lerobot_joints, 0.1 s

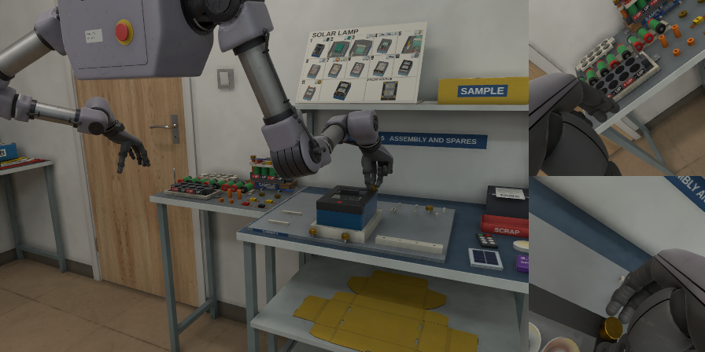R joints 7 17 94 10 -65 11, 521 -392 129, -1 -1 -100, 99 -16 -1, 28, tips 15 25 125, 22 68 125, 5 68 125, -11 40 66, -27 37 59. L joints -53 52 136 1 -46 51, 274 360 178, 0 0 -100, -100 0 0, 96, tips 15 12 123, 26 -105 124, 5 -106 125, -16 -106 122, -40 -102 103. Torso joints 569. Base. Camera -676 -678 451, 85 47 -23, 48 -88 -3
{"right_j1.pos": 6.8, "right_j2.pos": 17.0, "right_j3.pos": 94.2, "right_j4.pos": 9.7, "right_j5.pos": -65.1, "right_j6.pos": 11.4, "right_grip.pos": 29, "right_thumb_x.pos": 14.7, "right_thumb_y.pos": 25.2, "right_thumb_z.pos": 124.6, "right_index_x.pos": 22.3, "right_index_y.pos": 67.7, "right_index_z.pos": 125.3, "right_middle_x.pos": 5.0, "right_middle_y.pos": 68.2, "right_middle_z.pos": 124.8, "right_ring_x.pos": -11.3, "right_ring_y.pos": 40.0, "right_ring_z.pos": 66.1, "right_little_x.pos": -27.0, "right_little_y.pos": 37.5, "right_little_z.pos": 59.5, "left_j1.pos": -52.6, "left_j2.pos": 51.6, "left_j3.pos": 135.7, "left_j4.pos": 0.5, "left_j5.pos": -45.9, "left_j6.pos": 51.2, "left_grip.pos": 100, "left_thumb_x.pos": 15.0, "left_thumb_y.pos": 12.0, "left_thumb_z.pos": 123.1, "left_index_x.pos": 25.9, "left_index_y.pos": -105.4, "left_index_z.pos": 124.4, "left_middle_x.pos": 5.0, "left_middle_y.pos": -106.2, "left_middle_z.pos": 125.3, "left_ring_x.pos": -16.1, "left_ring_y.pos": -106.4, "left_ring_z.pos": 121.7, "left_little_x.pos": -39.7, "left_little_y.pos": -102.0, "left_little_z.pos": 103.2, "t1.pos": 568.8, "forward.pos": 0.0, "left.pos": 0.0, "turn_left.pos": 0.0}

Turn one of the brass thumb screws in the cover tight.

{"right_j1.pos": 8.3, "right_j2.pos": 25.8, "right_j3.pos": 92.4, "right_j4.pos": 37.9, "right_j5.pos": -65.3, "right_j6.pos": -19.6, "right_grip.pos": 29, "right_thumb_x.pos": 14.5, "right_thumb_y.pos": 25.4, "right_thumb_z.pos": 123.8, "right_index_x.pos": 22.5, "right_index_y.pos": 67.6, "right_index_z.pos": 125.3, "right_middle_x.pos": 5.0, "right_middle_y.pos": 68.5, "right_middle_z.pos": 124.8, "right_ring_x.pos": -11.4, "right_ring_y.pos": 40.0, "right_ring_z.pos": 66.2, "right_little_x.pos": -27.0, "right_little_y.pos": 37.5, "right_little_z.pos": 59.6, "left_j1.pos": -52.5, "left_j2.pos": 51.5, "left_j3.pos": 135.7, "left_j4.pos": 0.5, "left_j5.pos": -46.0, "left_j6.pos": 51.1, "left_grip.pos": 100, "left_thumb_x.pos": 15.0, "left_thumb_y.pos": 11.9, "left_thumb_z.pos": 123.1, "left_index_x.pos": 25.9, "left_index_y.pos": -105.4, "left_index_z.pos": 124.4, "left_middle_x.pos": 5.0, "left_middle_y.pos": -106.2, "left_middle_z.pos": 125.3, "left_ring_x.pos": -16.1, "left_ring_y.pos": -106.3, "left_ring_z.pos": 121.7, "left_little_x.pos": -39.7, "left_little_y.pos": -102.0, "left_little_z.pos": 103.2, "t1.pos": 568.8, "forward.pos": 0.2, "left.pos": 0.0, "turn_left.pos": 0.0}
